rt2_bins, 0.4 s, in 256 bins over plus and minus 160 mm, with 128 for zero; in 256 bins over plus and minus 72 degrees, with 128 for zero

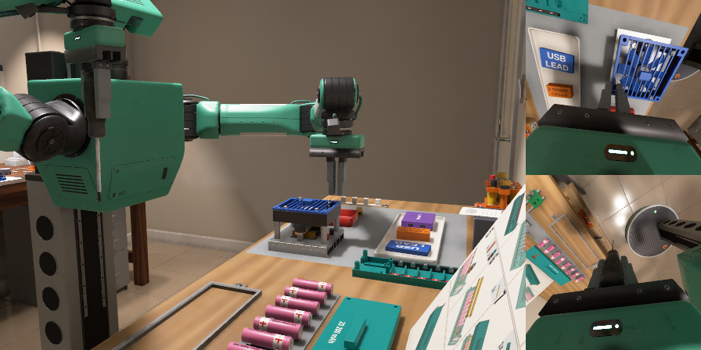R 333 -327 304, -1 0 -100, -95 32 1, 29. L 593 98 125, 1 0 -100, -100 -3 0, 8. Base. Camera 877 -852 309, -43 89 -15, 90 44 -1

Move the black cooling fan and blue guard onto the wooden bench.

0 128 128 128 128 128 128 255 128 129 111 128 128 128 234 128 128 128
